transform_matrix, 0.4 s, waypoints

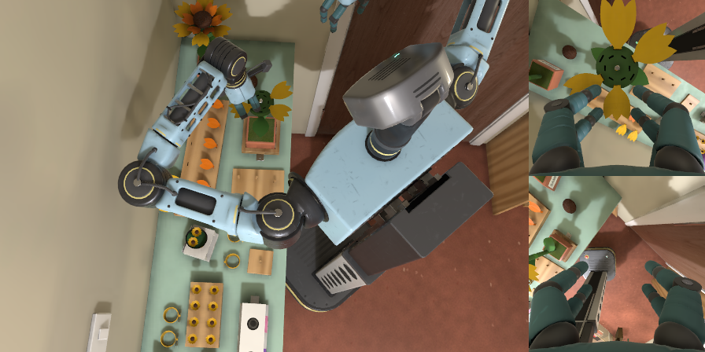R 397 -246 353, 1 0 -100, -1 -100 0, 74, tips 19 -45 131, 19 45 131, -19 45 131, -19 -45 131. L 389 81 283, -4 -14 -99, -97 22 1, 41, tips 19 29 131, 19 -28 131, -19 -28 131, -19 29 131. Base. Camera -39 364 1284, 23 -19 -95, -63 -78 0
right matrix: 1.000 -0.014 0.012 0.397 -0.014 -1.000 0.000 -0.246 0.012 -0.001 -1.000 0.353; gripper: 0.074; thumb: 0.019 -0.045 0.131; index: 0.019 0.045 0.131; middle: -0.019 0.045 0.131; ring: -0.019 -0.045 0.131
left matrix: -0.219 -0.975 -0.039 0.389 -0.965 0.222 -0.139 0.081 0.144 0.008 -0.990 0.283; gripper: 0.041; thumb: 0.019 0.029 0.131; index: 0.019 -0.028 0.131; middle: -0.019 -0.028 0.131; ring: -0.019 0.029 0.131
base: 0.000 0.000 0.000

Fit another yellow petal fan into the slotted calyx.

right matrix: 1.000 -0.006 0.004 0.397 -0.006 -1.000 -0.001 -0.246 0.004 0.001 -1.000 0.353; gripper: 0.075; thumb: 0.019 -0.046 0.131; index: 0.019 0.046 0.131; middle: -0.019 0.046 0.131; ring: -0.019 -0.046 0.131
left matrix: -0.323 -0.945 -0.043 0.404 -0.939 0.326 -0.107 0.124 0.115 0.006 -0.993 0.283; gripper: 0.040; thumb: 0.019 0.028 0.131; index: 0.019 -0.028 0.132
